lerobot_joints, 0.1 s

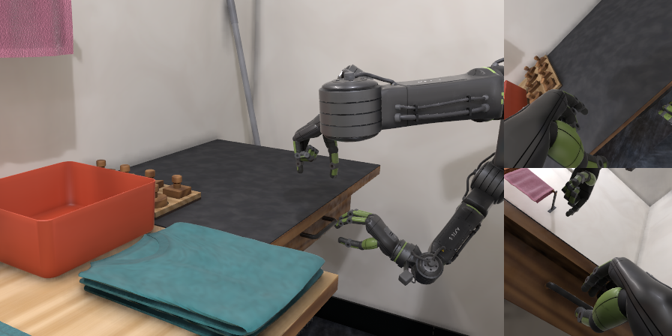R joints 21 7 -88 58 -97 -84 132, 450 18 676, 96 12 -25, 24 3 97, 25, tips 15 27 125, 21 67 125, 4 67 126, -12 67 121, -28 70 109. L joints 81 51 -86 121 -126 77 -111, 461 158 870, -7 -1 -100, -99 8 7, 49, tips 15 -3 124, 15 -90 126, 6 -44 74, -10 -40 66, -22 -39 60. Torso joints 343. Base. Camera -85 1204 1201, 55 -79 -27, -82 -57 2
{"right_j1.pos": 21.4, "right_j2.pos": 7.2, "right_j3.pos": -87.5, "right_j4.pos": 58.1, "right_j5.pos": -96.9, "right_j6.pos": -83.8, "right_j7.pos": 132.2, "right_grip.pos": 26, "right_thumb_x.pos": 14.9, "right_thumb_y.pos": 26.9, "right_thumb_z.pos": 124.8, "right_index_x.pos": 21.1, "right_index_y.pos": 66.5, "right_index_z.pos": 125.4, "right_middle_x.pos": 4.1, "right_middle_y.pos": 66.7, "right_middle_z.pos": 125.8, "right_ring_x.pos": -12.3, "right_ring_y.pos": 67.4, "right_ring_z.pos": 121.3, "right_little_x.pos": -27.5, "right_little_y.pos": 69.6, "right_little_z.pos": 109.2, "left_j1.pos": 81.5, "left_j2.pos": 50.7, "left_j3.pos": -85.5, "left_j4.pos": 121.2, "left_j5.pos": -125.8, "left_j6.pos": 77.1, "left_j7.pos": -110.9, "left_grip.pos": 51, "left_thumb_x.pos": 15.0, "left_thumb_y.pos": -2.6, "left_thumb_z.pos": 124.4, "left_index_x.pos": 14.8, "left_index_y.pos": -90.1, "left_index_z.pos": 125.8, "left_middle_x.pos": 6.1, "left_middle_y.pos": -43.6, "left_middle_z.pos": 74.3, "left_ring_x.pos": -10.2, "left_ring_y.pos": -40.3, "left_ring_z.pos": 66.3, "left_little_x.pos": -21.5, "left_little_y.pos": -39.3, "left_little_z.pos": 59.6, "t1.pos": 342.5, "forward.pos": 0.0, "left.pos": 0.0, "turn_left.pos": 0.0}

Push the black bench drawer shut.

{"right_j1.pos": 21.3, "right_j2.pos": 7.6, "right_j3.pos": -87.6, "right_j4.pos": 58.9, "right_j5.pos": -96.9, "right_j6.pos": -83.9, "right_j7.pos": 132.0, "right_grip.pos": 31, "right_thumb_x.pos": 14.8, "right_thumb_y.pos": 21.5, "right_thumb_z.pos": 124.8, "right_index_x.pos": 21.1, "right_index_y.pos": 72.0, "right_index_z.pos": 125.4, "right_middle_x.pos": 4.1, "right_middle_y.pos": 72.3, "right_middle_z.pos": 125.8, "right_ring_x.pos": -12.3, "right_ring_y.pos": 73.0, "right_ring_z.pos": 121.3, "right_little_x.pos": -27.5, "right_little_y.pos": 75.1, "right_little_z.pos": 109.2, "left_j1.pos": 81.5, "left_j2.pos": 50.8, "left_j3.pos": -85.5, "left_j4.pos": 121.5, "left_j5.pos": -125.7, "left_j6.pos": 77.3, "left_j7.pos": -110.7, "left_grip.pos": 56, "left_thumb_x.pos": 15.0, "left_thumb_y.pos": 3.3, "left_thumb_z.pos": 124.4, "left_index_x.pos": 14.8, "left_index_y.pos": -96.7, "left_index_z.pos": 125.3, "left_middle_x.pos": 5.8, "left_middle_y.pos": -43.0, "left_middle_z.pos": 73.9, "left_ring_x.pos": -10.2, "left_ring_y.pos": -40.5, "left_ring_z.pos": 66.2, "left_little_x.pos": -21.3, "left_little_y.pos": -39.3, "left_little_z.pos": 59.8, "t1.pos": 342.5, "forward.pos": 0.0, "left.pos": 0.0, "turn_left.pos": 0.0}
